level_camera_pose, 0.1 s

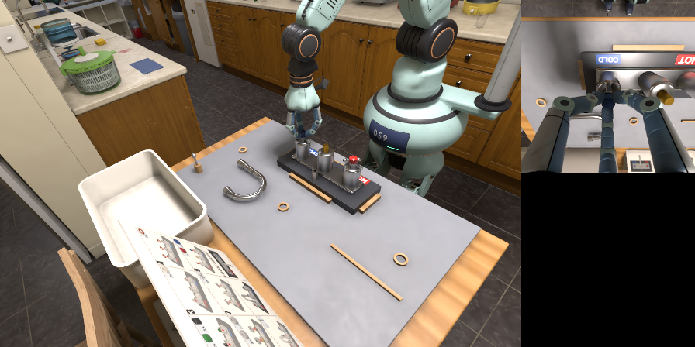R 67 472 702, -1 100 0, 16 0 -99, 13, tips 0 -15 145, 13 8 146, -13 6 145. Base. Camera 1472, -8 66 75, 99 12 0
R517618426499600500516500401013t500500500i500500500m500500500 B500500500

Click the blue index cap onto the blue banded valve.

R517619426499600500516500401018t500524484i469482476m531483476
